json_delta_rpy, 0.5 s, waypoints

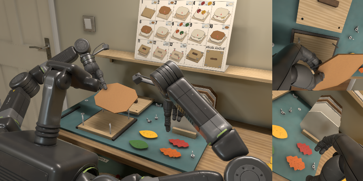R 443 -264 162, 0 0 -100, 100 0 0, 60, tips 15 9 125, 24 84 125, 7 84 125, -10 41 66, -21 39 59. L 560 98 170, -49 -80 -34, -37 -16 91, 0, tips 16 -39 124, 24 -53 125, 7 -51 125, -10 -43 56, -22 -41 51. Base. Camera -238 -512 578, 80 46 -39, 49 -87 -1

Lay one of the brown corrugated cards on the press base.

{"right": {"position": {"x": -0.1, "y": 0.4, "z": 0.0}, "grip": 0.63, "thumb": {"thumb_x": -0.4, "thumb_y": -0.2, "thumb_z": 0.0}, "index": {"index_x": 0.5, "index_y": 0.2, "index_z": 0.0}, "ring": {"ring_x": 0.0, "ring_y": 0.1, "ring_z": 0.2}, "little": {"little_x": -0.5, "little_y": 0.0, "little_z": -0.3}}, "left": {"position": {"x": -20.4, "y": 44.9, "z": -29.4}, "rotation": {"roll": 6.2, "pitch": 21.5, "yaw": 4.6}, "thumb": {"thumb_x": 0.0, "thumb_y": -17.0, "thumb_z": -6.9}, "index": {"index_x": -1.6, "index_y": 7.2, "index_z": -3.0}, "middle": {"middle_x": -1.9, "middle_y": 9.8, "middle_z": -5.7}, "ring": {"ring_x": -0.1, "ring_y": -0.3, "ring_z": -0.2}, "little": {"little_x": 0.4, "little_y": 0.0, "little_z": 0.0}}}
